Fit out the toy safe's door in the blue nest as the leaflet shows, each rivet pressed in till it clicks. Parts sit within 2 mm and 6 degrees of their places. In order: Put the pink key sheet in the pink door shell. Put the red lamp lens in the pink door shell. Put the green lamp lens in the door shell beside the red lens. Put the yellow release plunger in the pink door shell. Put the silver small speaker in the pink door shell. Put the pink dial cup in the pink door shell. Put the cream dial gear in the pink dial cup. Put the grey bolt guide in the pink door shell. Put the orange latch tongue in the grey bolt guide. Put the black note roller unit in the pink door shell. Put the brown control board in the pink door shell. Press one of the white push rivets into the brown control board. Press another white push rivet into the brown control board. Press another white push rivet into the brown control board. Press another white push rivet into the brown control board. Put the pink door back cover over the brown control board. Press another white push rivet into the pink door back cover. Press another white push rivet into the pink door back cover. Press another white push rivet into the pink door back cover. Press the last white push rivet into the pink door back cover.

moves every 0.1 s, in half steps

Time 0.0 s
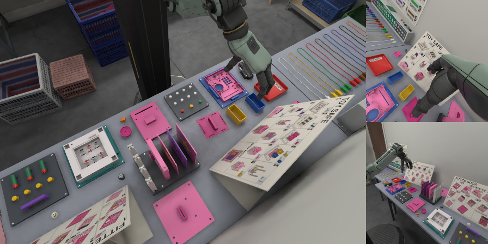C563 R555630357500600500580500439115t519487648i527625649m505626650r484626645e500615441

hold
E500490
E500465
E500433
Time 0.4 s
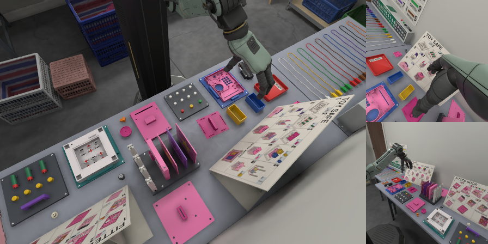C563 R555630357500600500580500440115t519487648i527625649m505626650r484626645e500615441

E500409
E500403
E500419
E500450
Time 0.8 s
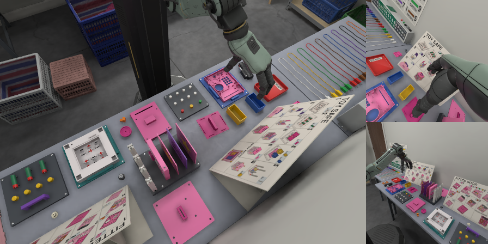C563 R555630357500600500580500440115t519487648i527625649m505626650r484626645e500615441

hold
hold
hold
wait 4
Ri498500500m500490500r500497500
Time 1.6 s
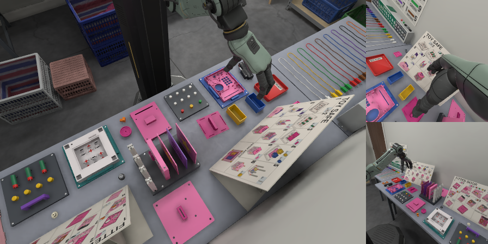C563 R555630357500600500580500440115t519487648i527625649m505626650r484626645e500615441

Ri496500500m500464493r500471500
Ri494500499m501438468r501436480
Ri494500499m502442451r502432450
Rm504467451r503456442
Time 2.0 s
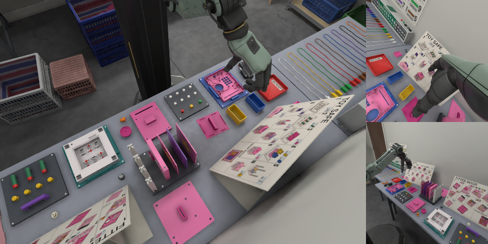C563 R555630357500600500580500439088t519487647i521625648m506563619r485562624e500615441

Rr502486460
hold
Rm500499496r500499493
Rm500500498r500500495
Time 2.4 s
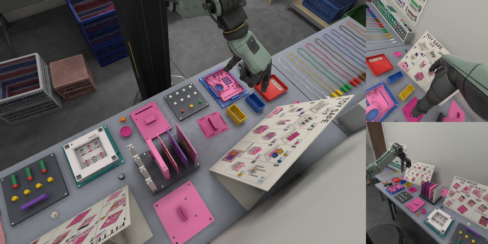C563 R555630357500600500580500439082t519487648i519625648m508552591r487548583e500615441

hold
hold
hold
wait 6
R508488501500496500500t500501500i500494502
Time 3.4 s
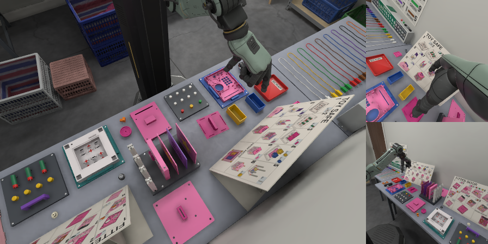C563 R555630357500600500580500440083t519487647i519625648m508553589r487548580e500615441

R523478501497492501500t500504501i500489502
R548490501495484503500t500507501i500487501
R573510502492476504500t500510501i500488500
R589524504492470506500t500511501i500490500
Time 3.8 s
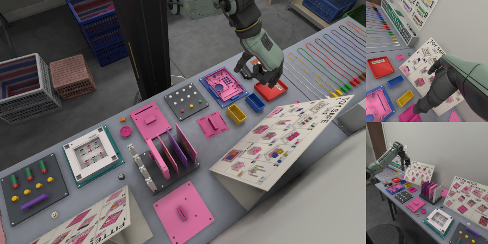C563 R565628357498600496586500450068t520494649i519610650m508553589r487548580e504614437

R596530502490466505500t500511500i500490498
R598532502489466503500t500510500i500489492
R597532504489466501500t500509499i501490486
R597532504487466500500t500509495i502491483
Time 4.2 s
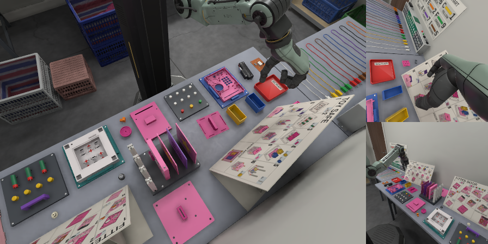C563 R586635357495599488596501474047t520508649i520595642m508553589r487548580e512612430

R597532504487464500500t500510488i502492489
R597534504488464498500t502511482i502491495
R596534503489466496500t502509485i502490499
R591532504489466496500t501509491i501489500
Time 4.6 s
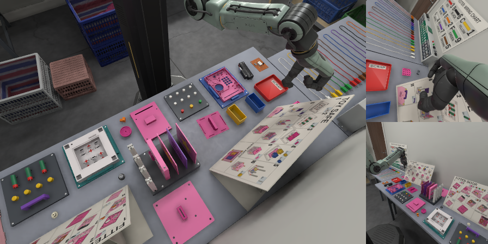C563 R608643357499598478600501500027t522522632i523583631m508553589r487548580e521609424

R588532507489466496500t500509497i501490500
R580532513489466496500t500509499i500495500
R572534519487466494500i501496500
R563540525488466492500t500506500i500498500
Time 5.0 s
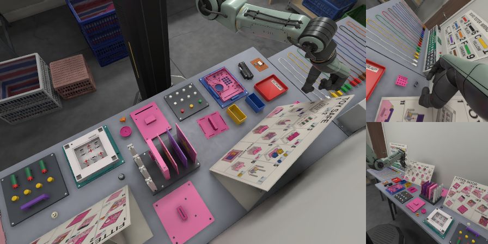C563 R627650359507595471596501526012t522532629i524574631m508553589r487548580e531605420

R552550527489466494500t500507500
R538570525491472495500t500500499i500497499
R524588516496482494500t501504498i501493497m500500497r500501497
R511588510499490496500t501500500i500500499m500500501r500501500
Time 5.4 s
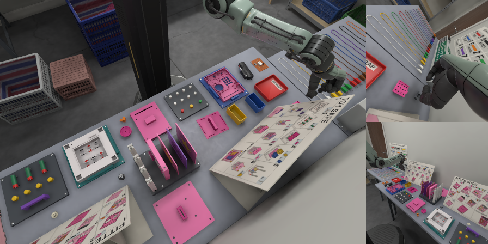C563 R637665364516593467589501546006t522536628i524570630m508553589r487548579e536602418

R503576503499496497500t500503501i499502501m500500501r500500501
R500554500t500499501i500502501
R498534499t500504498i501495498m500500497r500500498
R497516501t500501500i500501500m500499500r500500501
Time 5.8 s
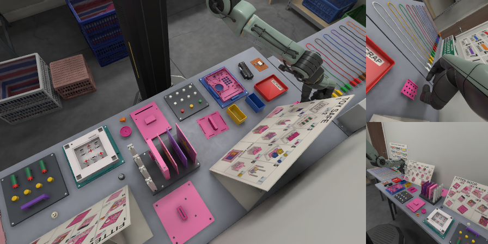C563 R637677364517593467588500547004t522539628i525570630m508553589r487548579e538601417

R498506499t500502501m500500501r500500501
Rt500500501r500500501
hold
R499500502
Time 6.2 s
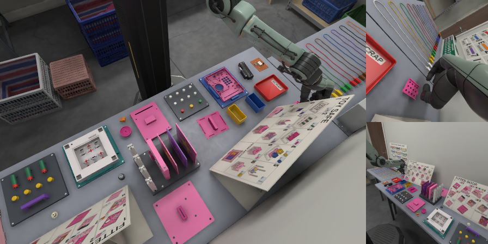C563 R637678364518593467588500547003t523540629i524573630m508553590r487548580e538601417

R496508505
R496518507
R495528509500502500500
R496532507
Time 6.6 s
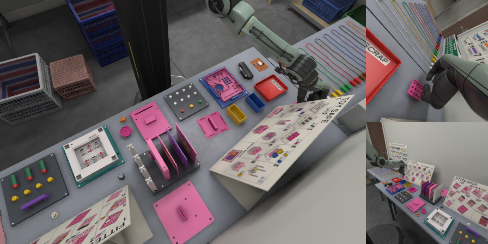C563 R636683366517593467589500546003t523540628i524573630m508553590r487548580e538601417

R496530505
R497524501
R499518502
R500512500
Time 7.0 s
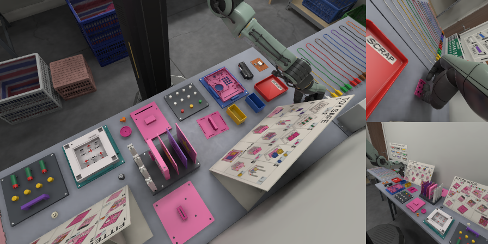C563 R636688367517593467589500546003t523540628i524573630m508553590r487548580e539600417

hold
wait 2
Rt500503501i500497501
Rt500505501i500496501
Ri501495500
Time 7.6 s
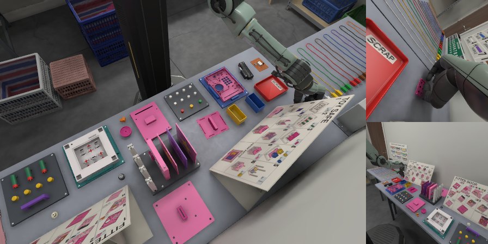C563 R636688366517593467589500546000t522543628i524570631m508553590r487548580e539600416

Rt500503500i501494499
Rt500503500i501494499
Ri500495500
Rt500503500i499501500
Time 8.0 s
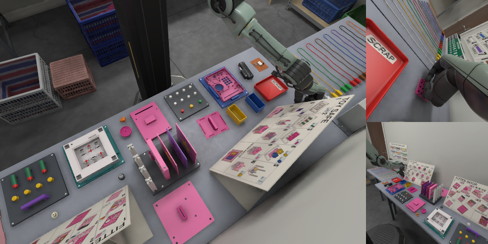C563 R636688366517593467589500546000t522547628i525565631m508553590r487548580e539600416

Rt500499500i500499499
Rt501501499i501497498m500500499r500500499
Rt501503498i501494497m500499496r500500496
Rt501505497i501494497
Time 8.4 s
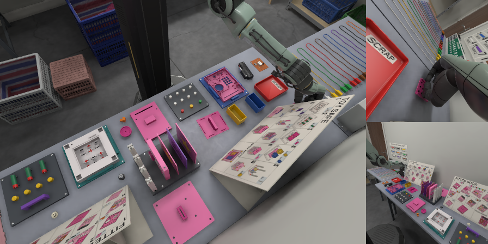C563 R636688366517593467589500546000t522547628i525564630m508552588r487549578e539600416

R500496500m500500496r500500496
R500484500m500500496r500500497
R500472500500502500500t501503498i501496498m500500496r500500497
R500464500502508501500t501502499i501498499m500500496r500501497
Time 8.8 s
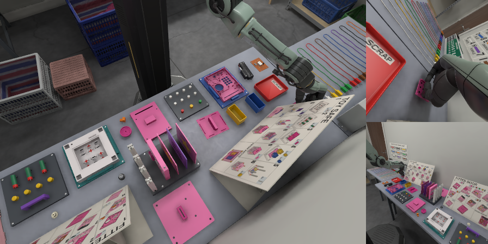C563 R636685366517593467589500546000t522547628i525564630m508552583r487549574e538601418

R502470501502518501500m500500496r500501497
R504482501500528500500i500498499m500501498r500501498
R503494503498534499500m500501499r500501499
R504498501498536499500
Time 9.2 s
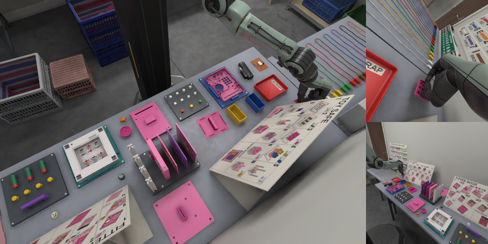C563 R636680366510593464596500527000t522547628i525564631m508553580r487550571e535604423

R502500501499536502500t500503499i500497499m500500499
R502500501499534502500t501504498i501496498m500500498r500501499
R504500501498534499500m500501498r500501498
R504502501498536499500t501505497i501495497m500501498r500501498
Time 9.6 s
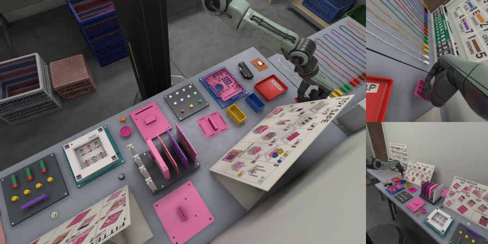C563 R636680366500593463600500500000t522547628i525564631m508553578r487551570e535605427

R504502501500536500500t501506497m500501498
R502502501500536500500r500500499
R502504501497534501500i501494497
R504504501497534501500
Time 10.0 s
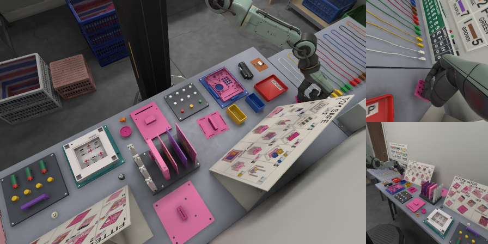C563 R636681366489593464596501473000t522547628i525564631m508554576r487551568e538604429

R504504499500532500500
R502506501500526500500
R502508501498518499500
R500510500499510502500
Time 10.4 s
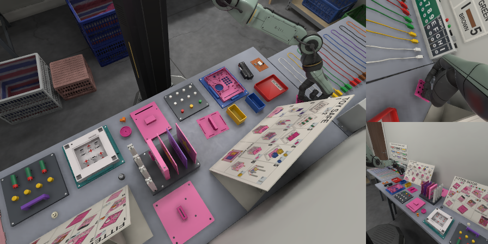C563 R637683366483593467589500454000t522547628i525564631m508554576r487551568e543602429

R500508500t501504498i501496497
R500504500500500500500t500503499i500498498m500499501
Rm500499502r500499502
Rm500499503
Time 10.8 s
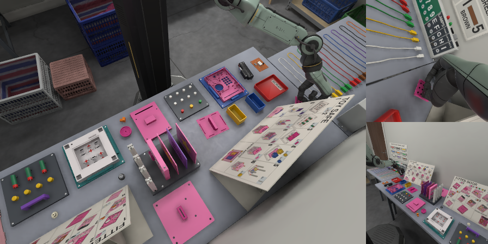C563 R636684366482593467588501453000t522547628i525564631m508553577r487551568e544601429

Rr500499502
hold
R500502500502502501500
R501504498506502502500
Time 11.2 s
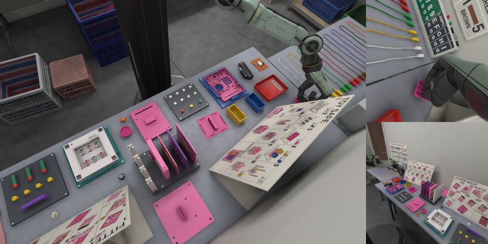C563 R636684367481593468588502452000t522547628i525564630m508553579r487550570e544601429

R501504498506504500500
R500504500506504500500
R500504500506502502500
R503504499506502502500
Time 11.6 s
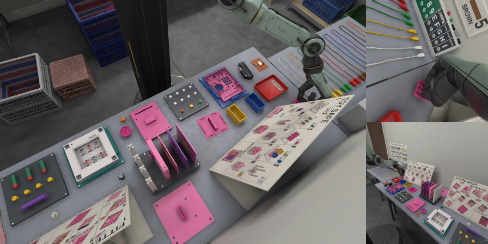C563 R636685366480594473587505450000t522547628i525564630m508553579r487550570e546600427

R503504499506504500500
R501504498506504500500
R498504499506504502500
R500504500506502502500
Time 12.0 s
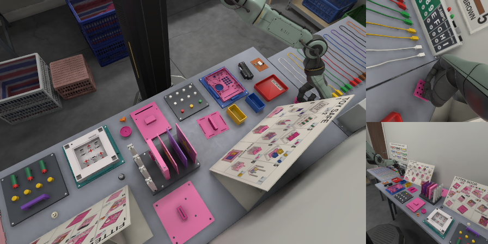C563 R637686366478595478585508448000t522547628i525564630m508553579r487550570e548598426

R500506500506502500500
R501506498
R501506498
hold
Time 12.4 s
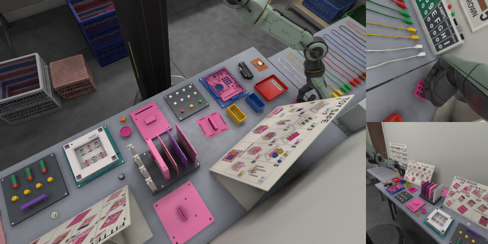C563 R637688366478596481585509448000t522547628i525564630m508553579r487550570e549597424

R499502502
hold
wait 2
Rt500501499i500499499m500500501
Rt500500501i500499500m500499500
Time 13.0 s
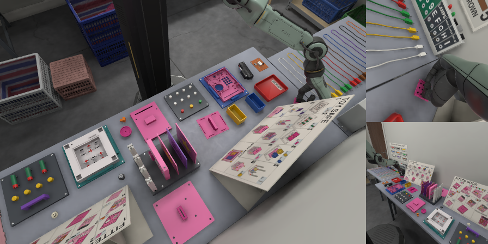C563 R637688367478596480585509448000t522547628i525564630m508553579r487550570e549597424

Rt500499500i500501500m500500499
Rm500500499
Rt500495500i499506500m500500503r500499504
Rt500492500i499509500m500500503r500499506
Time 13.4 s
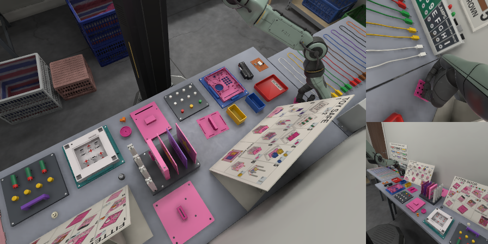C563 R637688367478596480585509448000t522544629i524568630m508552580r487549572e549597424

Ri499508500m500500508r500499507
Rr500499505
Rm500500506
Rr500500502
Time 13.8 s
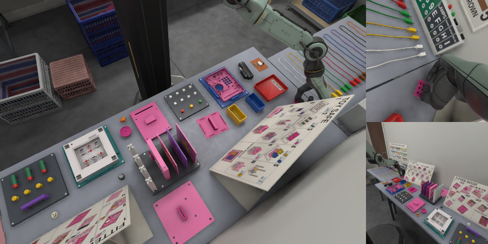C563 R637688367478596480585509448006t522538628i524574631m508552588r487548579e549597424

R500498500m500500502
R500496500
R500490500
R498484499
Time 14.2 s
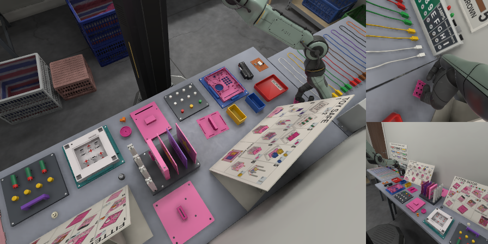C563 R637686367478596480585508448006t522538628i524574631m508552589r487549580e549597425

R498478499
R499472497
R498468493
R494468487
